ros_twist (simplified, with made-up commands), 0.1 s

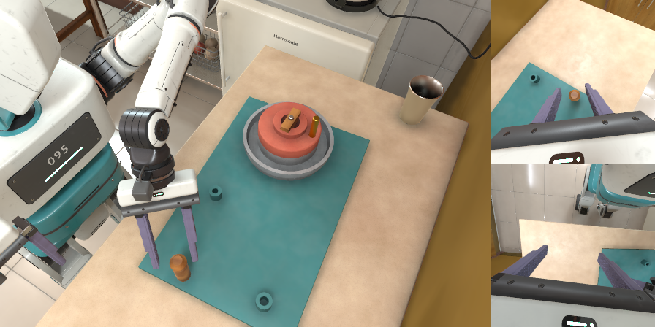R 323 -216 1223, 0 0 -100, 0 100 0, 128. L 453 -22 1136, 36 -36 -86, -70 -71 0, 60. Camera 699 -155 1837, -30 45 -84, 83 55 0

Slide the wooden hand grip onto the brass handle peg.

right_twist: {linear: {x: 0.000, y: 0.000, z: 0.000}, angular: {x: 0.00, y: 0.00, z: 0.00}}
right_gripper: {position: 0.128}
left_twist: {linear: {x: -0.003, y: 0.004, z: -0.051}, angular: {x: 0.00, y: 0.00, z: 0.00}}
left_gripper: {position: 0.060}
